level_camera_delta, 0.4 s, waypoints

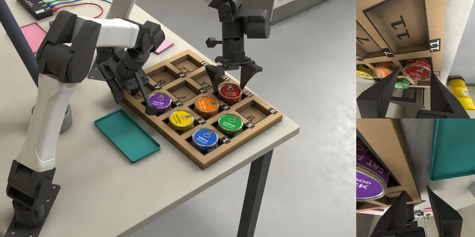R -103 964 1138, -34 86 39, -75 0 -66, 52. L 178 936 1163, 8 90 -43, 97 3 25, 75. Camera 981, 3 67 74, 100 -4 0

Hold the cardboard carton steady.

R499500501499499500500 L500440510500500500501
